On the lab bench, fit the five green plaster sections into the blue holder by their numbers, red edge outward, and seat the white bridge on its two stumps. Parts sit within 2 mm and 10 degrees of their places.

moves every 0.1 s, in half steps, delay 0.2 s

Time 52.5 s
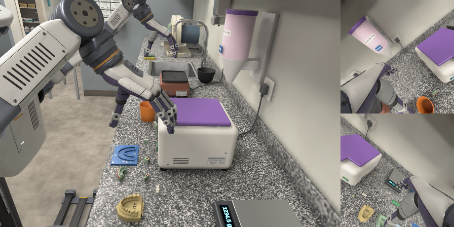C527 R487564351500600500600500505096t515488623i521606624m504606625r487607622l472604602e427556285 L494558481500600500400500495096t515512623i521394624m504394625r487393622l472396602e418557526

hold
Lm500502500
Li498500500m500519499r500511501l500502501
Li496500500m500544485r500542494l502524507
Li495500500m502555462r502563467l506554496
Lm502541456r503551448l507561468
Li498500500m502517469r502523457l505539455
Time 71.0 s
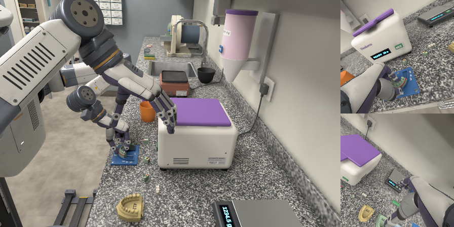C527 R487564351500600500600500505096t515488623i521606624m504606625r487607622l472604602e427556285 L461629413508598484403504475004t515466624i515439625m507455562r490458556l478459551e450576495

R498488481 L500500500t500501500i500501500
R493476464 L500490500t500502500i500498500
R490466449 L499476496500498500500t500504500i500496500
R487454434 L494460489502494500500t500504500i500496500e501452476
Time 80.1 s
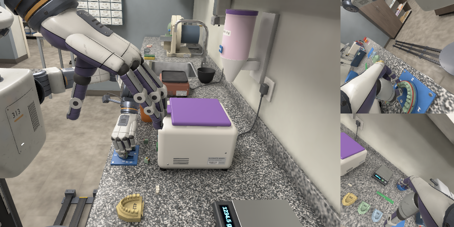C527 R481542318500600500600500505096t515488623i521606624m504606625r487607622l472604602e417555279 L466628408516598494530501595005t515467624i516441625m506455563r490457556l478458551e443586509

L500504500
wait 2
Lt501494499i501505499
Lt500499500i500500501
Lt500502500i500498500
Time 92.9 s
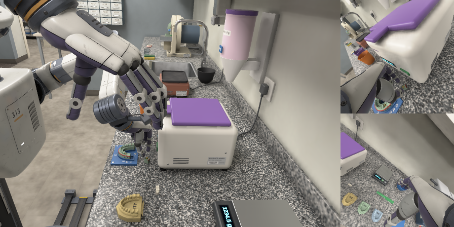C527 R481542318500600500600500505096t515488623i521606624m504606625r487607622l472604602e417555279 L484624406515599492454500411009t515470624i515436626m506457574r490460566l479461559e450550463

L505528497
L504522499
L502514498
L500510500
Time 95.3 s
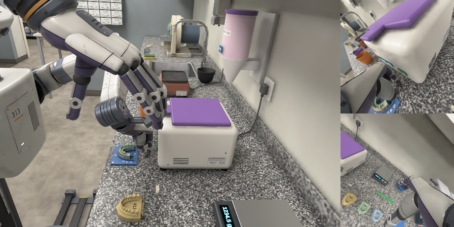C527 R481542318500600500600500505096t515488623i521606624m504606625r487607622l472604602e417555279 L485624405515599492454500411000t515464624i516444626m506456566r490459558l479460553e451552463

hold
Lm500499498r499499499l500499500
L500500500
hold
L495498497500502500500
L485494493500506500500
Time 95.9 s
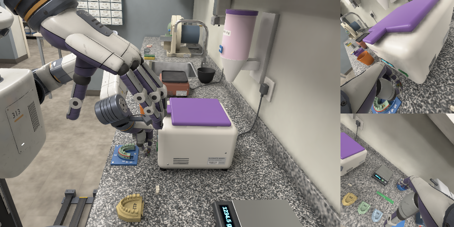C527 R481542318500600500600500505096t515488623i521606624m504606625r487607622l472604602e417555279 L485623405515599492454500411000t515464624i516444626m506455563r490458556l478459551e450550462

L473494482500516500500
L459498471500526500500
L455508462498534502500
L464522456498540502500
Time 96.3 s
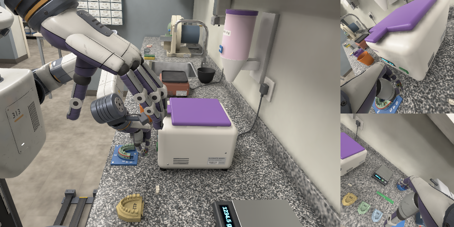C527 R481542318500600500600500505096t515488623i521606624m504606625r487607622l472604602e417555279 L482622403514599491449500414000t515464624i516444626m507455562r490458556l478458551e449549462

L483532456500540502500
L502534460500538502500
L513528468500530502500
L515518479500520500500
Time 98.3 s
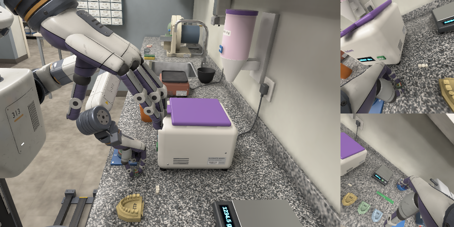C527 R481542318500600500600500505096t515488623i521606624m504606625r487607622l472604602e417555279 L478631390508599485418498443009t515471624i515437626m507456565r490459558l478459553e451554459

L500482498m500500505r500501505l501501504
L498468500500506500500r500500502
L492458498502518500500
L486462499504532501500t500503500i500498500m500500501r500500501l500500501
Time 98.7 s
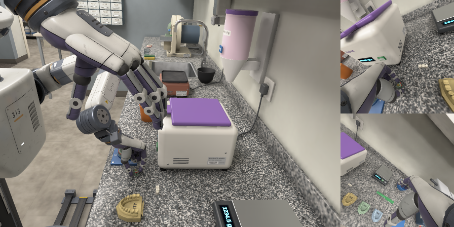C527 R481542318500600500600500505096t515488623i521606624m504606625r487607622l472604602e417555279 L478630390508599485418498443009t515471624i515436626m507457572r490460565l479461558e451553459

L482476500504548501500
L480490500506560501500e492492549
L482496498506566501500e491496551
L486498497506570499500e493504554
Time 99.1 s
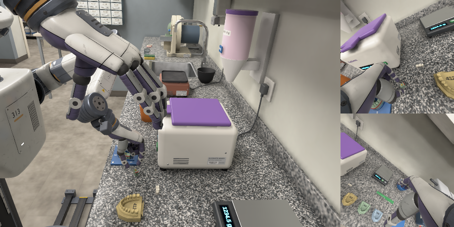C527 R481542318500600500600500505096t515488623i521606624m504606625r487607622l472604602e417555279 L475623389504599486408499462012t515472624i515434626m507457574r490460566l478461560e449549465

L490500498506572499500e495510556
L496500499506572499500
L502500500507572497500
L510500500507570495500
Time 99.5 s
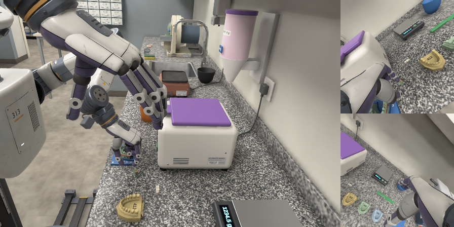C527 R481542318500600500600500505096t515488623i521606624m504606625r487607622l472604602e417555279 L472622389499600491401500510013t515473624i515434626m507457574r490460566l478461560e448550476

L516500499505572495500e497524542
L520502500505568495500e499524535
L522502501503560495500e501526527
L520502500503548496500e505528517
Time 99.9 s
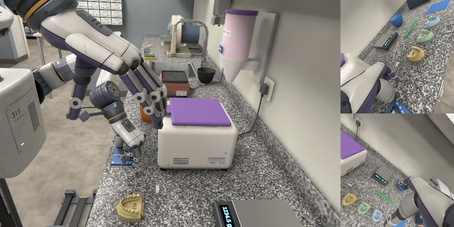C527 R481542318500600500600500505096t515488623i521606624m504606625r487607622l472604602e417555279 L473622389498600497418500558013t515473624i515434626m507457574r490460566l478461560e447554486

L515500499500534498500e504520511
L508500500500520498500
hold
hold
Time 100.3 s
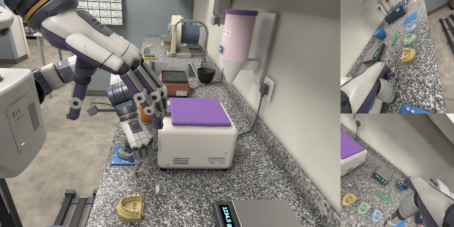C527 R481542318500600500600500505096t515488623i521606624m504606625r487607622l472604602e417555279 L477623389500600499443500582013t515473624i515434626m507457574r490460566l478461560e448559490

hold
L500508500
L500514502
L500524502
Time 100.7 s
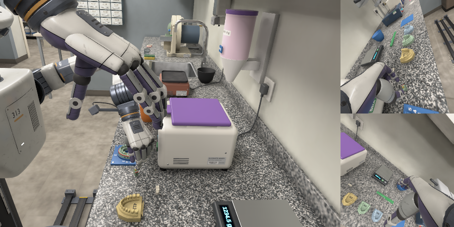C527 R481542318500600500600500505096t515488623i521606624m504606625r487607622l472604602e417555279 L477623389501600499446501584013t515473624i515434626m507457574r490460566l478461560e448560490

L500528500
L498528500
L498522500
L500514500
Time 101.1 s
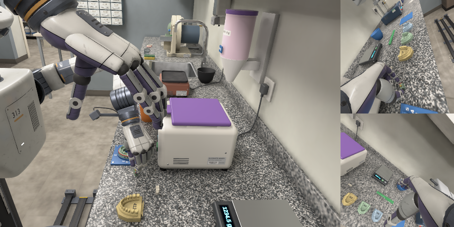C527 R481542318500600500600500505096t515488623i521606624m504606625r487607622l472604602e417555279 L477628389500600500446501584013t515473624i515434626m507457574r490460566l478461560e449562490

L500508500
L500504500
hold
hold
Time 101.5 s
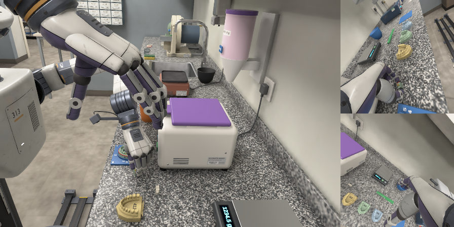C527 R481542318500600500600500505096t515488623i521606624m504606625r487607622l472604602e417555279 L477630389500600499446501584013t515473624i515434626m507457574r490460566l478461560e449563490

Lt500494500i500506500
hold
Li500507500
Lt500495500i501507500
Lt500497499i501504499
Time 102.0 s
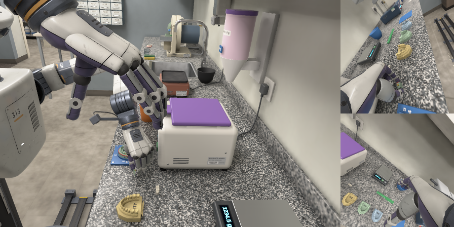C527 R481542318500600500600500505096t515488623i521606624m504606625r487607622l472604602e417555279 L477630389500600499446501584007t515469624i515438626m507457574r490460566l478461560e449564490

Lt501493498i502508497m500500498r500500498l501500498
Lt501488496i502511495m500500497r500500497
Lm500500497l501500497
Lt501487496i501512496m500500497r500500497l501500497
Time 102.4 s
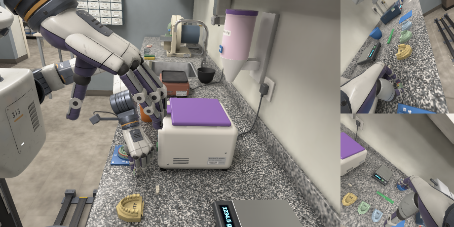C527 R481542318500600500600500505096t515488623i521606624m504606625r487607622l472604602e417555279 L477630389501600499446501584005t515469625i516440626m507457574r490460566l479461559e449564490

L500496500m500500497r500500497
L500492500m500500497r500500497l500500498
L500482500t501489497m500500497r500500497l500500498
L500474500
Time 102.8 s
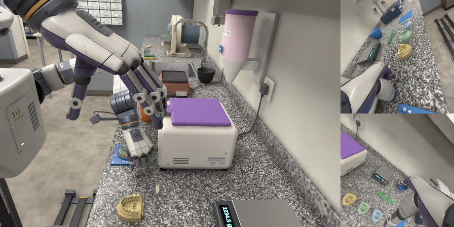C527 R481542318500600500600500505096t515488623i521606624m504606625r487607622l472604602e417555279 L477630389500600499446501584004t515467624i516440626m507456570r490460562l479461556e449564490

L500470500m500500497r500499497l500499498
L500472500e492478498
L500478500m500500497r500499498l500499498e494482499
L500486500
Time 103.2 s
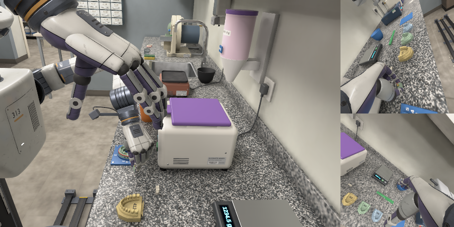C527 R481542318500600500600500505096t515488623i521606624m504606625r487607622l472604602e417555279 L477626389501600499446501584004t515468624i516441626m507456567r490460559l479461553e449562490

L500492500
Lt502488496m500499499r500499499l500499499
hold
hold
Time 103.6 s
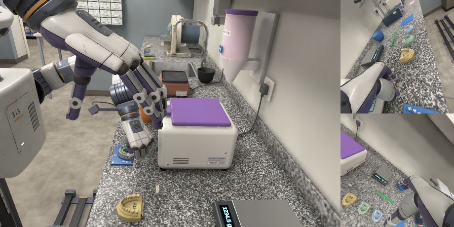C527 R481542318500600500600500505096t515488623i521606624m504606625r487607622l472604602e417555279 L477622389501600500446501584004t515468624i516441626m507456564r490459557l478460552e448559490

L498498508500508500500r500498499l500499500
L494494517500516500500
L491494535498532500500
L486498548498546500500
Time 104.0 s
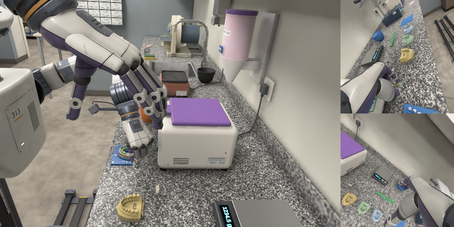C527 R481542318500600500600500505096t515488623i521606624m504606625r487607622l472604602e417555279 L477622390501600500448501585005t516467624i516441626m507455563r490458556l478458551e448559491

L484506558498554500500
L484512560498556500500
L488518551498546500500
L491522533498532500500
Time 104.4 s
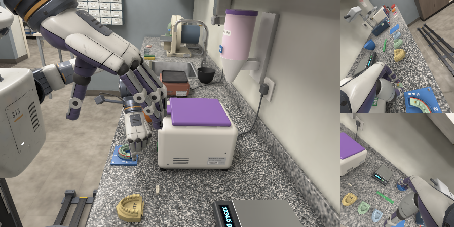C527 R481542318500600500600500505096t515488623i521606624m504606625r487607622l472604602e417555279 L475622399501600498474502597005t516467624i516441626m507455563r490457556l478458551e445568501

L496518518500518500500
L499512506e500504500
Le500496498
hold
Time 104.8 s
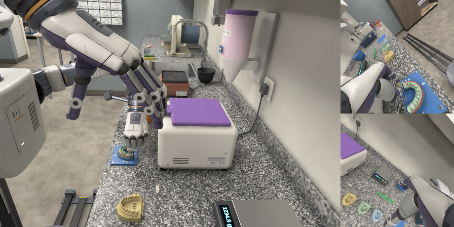C527 R481542318500600500600500505096t515488623i521606624m504606625r487607622l472604602e417555279 L473625406501600497499503600005t516467624i516441626m507455563r490457556l478458551e443577507

hold
hold
L498502502500504500500
L496504501498506502500
L496504501
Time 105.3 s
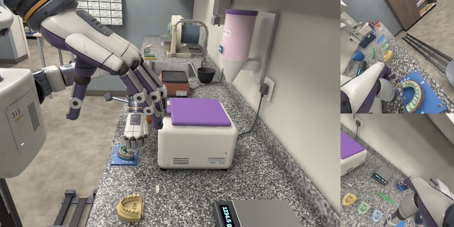C527 R481542318500600500600500505096t515488623i521606624m504606625r487607622l472604602e417555279 L472626407501600497500503600005t516467624i516441626m507455563r490457556l478458551e443576507

L498504502
L498504502t500489497
L498506500
L500508500
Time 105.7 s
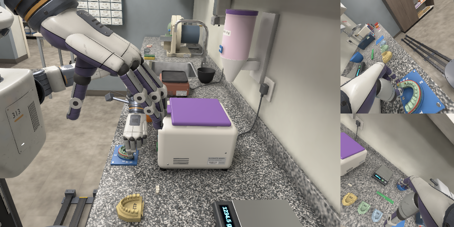C527 R481542318500600500600500505096t515488623i521606624m504606625r487607622l472604602e417555279 L472627407500600496502504600005t516467624i516441626m507455563r490457556l478458551e443578508

L500508500
L500506500
L500504500
hold
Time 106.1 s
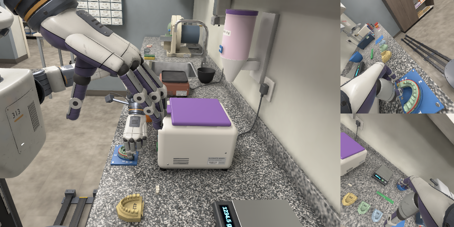C527 R481542318500600500600500505096t515488623i521606624m504606625r487607622l472604602e417555279 L472628407500600496502504600005t515468624i516441626m507455563r490457556l478458551e443578508

L500502500
hold
hold
Lt502489497i502511497
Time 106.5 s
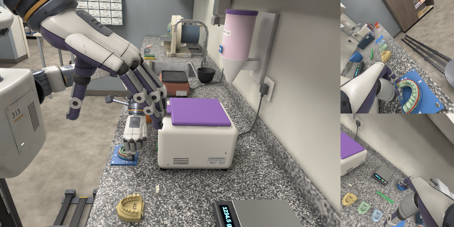C527 R481542318500600500600500505096t515488623i521606624m504606625r487607622l472604602e417555279 L471629407500600496502504600005t515468624i516441625m507455563r490457556l478458551e443579508

Lt501495499i501505499
Lt500501500i500499500
Lt500503500i500497500
Lt500504500i499496500
Lt500504500i499496500
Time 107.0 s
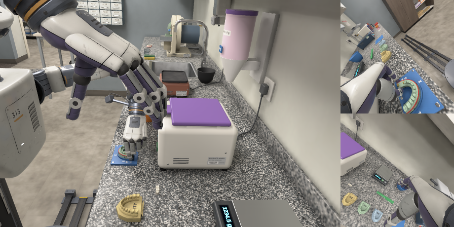C527 R481542318500600500600500505096t515488623i521606624m504606625r487607622l472604602e417555279 L472629407500600496502504600006t515469624i516440626m507455563r490457556l478458551e443579508

hold
Lt500500499
Lt500499500i500498500m500501503r500502502l500501502
L500496500m500503504r500501504l500501503
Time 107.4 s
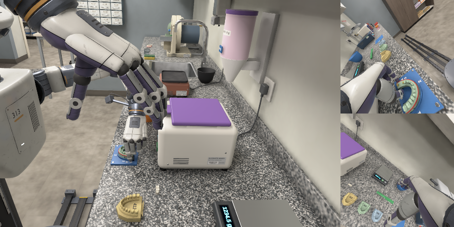C527 R481542318500600500600500505096t515488623i521606624m504606625r487607622l472604602e417555279 L471629407500600496502504600013t515473624i515435626m507455563r490457556l478458551e443579508

L500492500i500499500m499501507r500503504l501502505
L500482500m499500504r500501506l501501503
L500474500m500500503r500501503l501502504
L500468500m500500502r500500502
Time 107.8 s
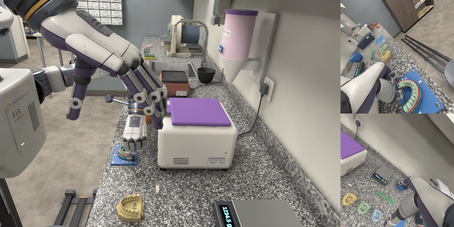C527 R481542318500600500600500505096t515488623i521606624m504606625r487607622l472604602e417555279 L471628407500600496502504600011t515472624i515434626m506457569r490459560l478460555e443578508

L500462500m500500502r500500502l500501503e499478496
L500466500m500500502e499478496
L498474500m500500502r500500502
L498488500m500500502r500500502
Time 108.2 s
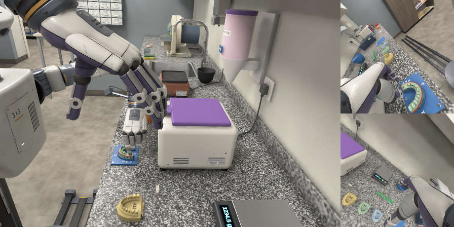C527 R481542318500600500600500505096t515488623i521606624m504606625r487607622l472604602e417555279 L472621407500600496502504600011t515472624i515434626m506457571r490460564l478461559e443576508

L500496500
Lm500499502
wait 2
Lt500501500
Lt500506501i499493501
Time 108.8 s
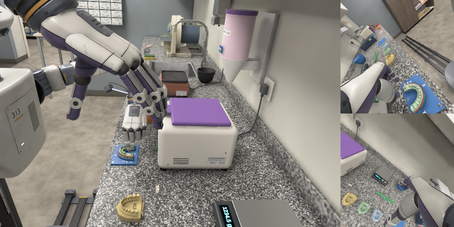C527 R481542318500600500600500505096t515488623i521606624m504606625r487607622l472604602e417555279 L471618407500600496502504600012t515472624i515434626m507457574r490460566l478461559e443574508

Lt500519502i499479501
Lt500529501i499468499
Lt501530499i501469497
Lt500523497
hold
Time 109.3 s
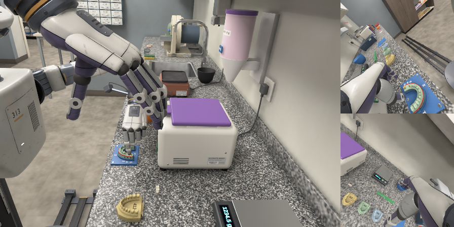C527 R481542318500600500600500505096t515488623i521606624m504606625r487607622l472604602e417555279 L471618407500600496502504600039t515489626i514413627m507457574r490460566l478461559e443574508

hold
hold
hold
hold
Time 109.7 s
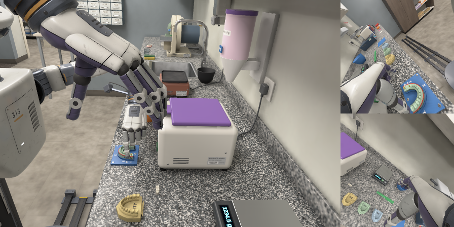C527 R481542318500600500600500505096t515488623i521606624m504606625r487607622l472604602e417555279 L471618407500600496502504600071t515511623i515395624m507457574r490460566l478461559e443574508

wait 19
Lt500498501i500503501
L497500495500496500500t500485501i500516500
L492500490500488500500t500484500
L487500483502478500500t500488501i500513495
L484500476500468500500i501513483
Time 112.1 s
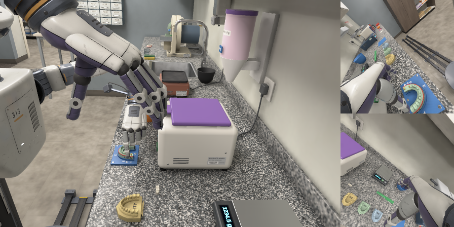C527 R481542318500600500600500505096t515488623i521606624m504606625r487607622l472604602e417555279 L471618406500600496500504600059t514505624i515406625m507457574r490460566l478461559e443573508

L484500468500460500500i501511484
L485500462500454500500t500501497i501509489e497436473
L492498462502452500500t501496494i501510498e500430461
L497498463502450500500t500491487i501512500e503440454
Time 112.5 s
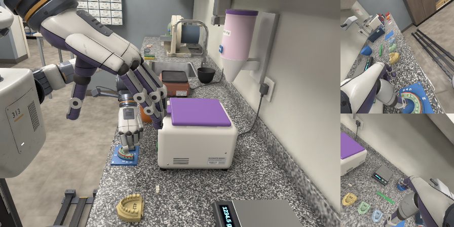C527 R481542318500600500600500505096t515488623i521606624m504606625r487607622l472604602e417555279 L468619401501600497476503597042t515496625i516423609m507457574r490460566l478461559e442567506

L506500462500450500500t501489483i501505500
L512500464500450500500t501490487i501504500
L518500463500450500500t501491493i500502500
L524500462500450500500t501490498
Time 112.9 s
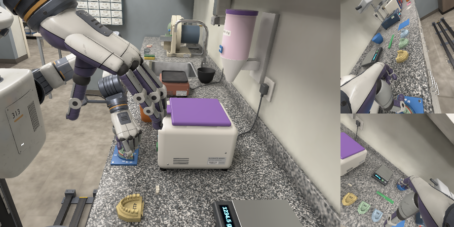C527 R481542318500600500600500505096t515488623i521606624m504606625r487607622l472604602e417555279 L468619393501600498444502583025t516485610i517433608m507457574r490460566l478461559e443555497

L532500462500450500500t500497499i500502499
L538500463502450500500t500498499i501504498m500500498r500500498l501499499e512478423
L544504464502450500500t500497500i500500499m499500500r499500500l501500500e511482418
L550512465500452500500i500499500e512494421
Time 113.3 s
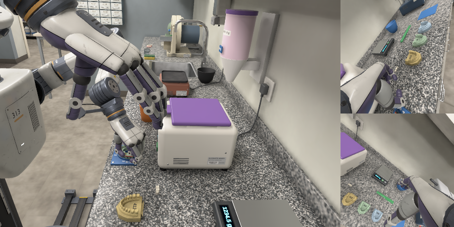C527 R481542318500600500600500505096t515488623i521606624m504606625r487607622l472604602e417555279 L474619385501600499419502558016t517477606i518435608m507457574r490460566l478461559e446550483

L558526465500452500500t501496500m500500501r500500501l500500501
L562536466500452502500t501500500i500501501
L562538468500454500500t500498499i500503499m500500498r500500498l500500499
L557534473500462500500t500499500i500499500m500500501r500500501l501500500e521552439
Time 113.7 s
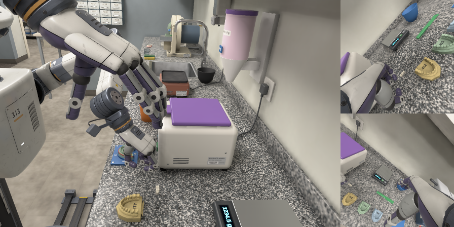C527 R481542318500600500600500505096t515488623i521606624m504606625r487607622l472604602e417555279 L485622378501600500404501526012t517473606i518435607m506457574r490460566l479461559e449549467

L543524480500472500500m500500501r500500501l500500501e519552459
L529514490500482500500m500500501r500500501l500500501e513540476
L513506495e506520489
hold
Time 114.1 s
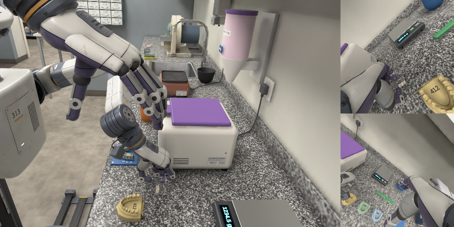C527 R481542318500600500600500505096t515488623i521606624m504606625r487607622l472604602e417555279 L495628373499600500400499502011t517472606i518435607m506457575r490460566l479461560e453558454

L500500500
hold
hold
hold
L500506500
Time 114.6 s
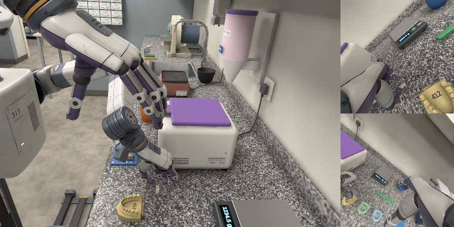C527 R481542318500600500600500505096t515488623i521606624m504606625r487607622l472604602e417555279 L496629373500600500400500500011t517472606i518435607m506457574r490460566l479461560e454561452

L500514500e506518501
L500526500e511538504
L500532500e513546505
L500528500e511544504
L500522500e508532502
